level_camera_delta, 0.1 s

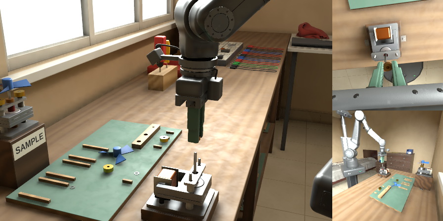R 58 287 644, 0 100 1, 36 -1 93, 17. Base. Camera 466, 0 35 94, 100 0 0

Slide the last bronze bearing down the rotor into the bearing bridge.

R500505492499498500483 B500500500
